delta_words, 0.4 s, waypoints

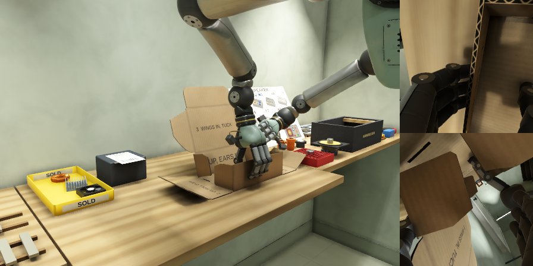R 175 228 1026, -70 29 -65, 45 -52 -72, 120, tips 0 -70 144, 23 67 147, 0 67 147, -23 67 147. L 164 285 843, 18 96 -21, -63 28 73, 60, tips 0 81 142, 23 4 139, 0 4 139, -23 3 139. Base. Camera 321, 0 19 98, 100 0 0

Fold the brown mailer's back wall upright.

R right 20 down 8 near 13 tipaway 11 ccw 5 tipleft 11 close 14t500504501i500501500m500500500r500501500 L down 10 near 5 tipnear 4 cw 1 tipright 3 close 15t500484507i500507495m500507495r500507495 B500500500
